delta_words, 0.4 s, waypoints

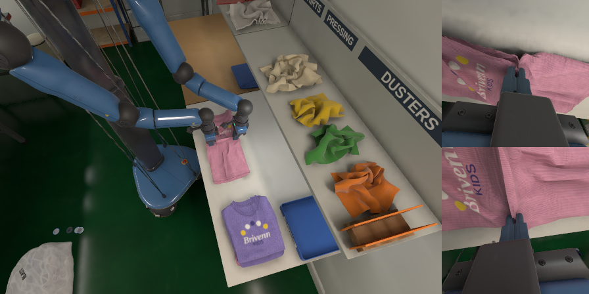R -82 948 592, 3 100 1, 25 0 -97, 4. L 48 945 626, -16 99 -4, 24 0 -97, 5. Base. Camera 1002, -3 86 51, 100 3 0

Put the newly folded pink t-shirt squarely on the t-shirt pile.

R right 1 tipaway 0 open 16 L close 5 B500500500
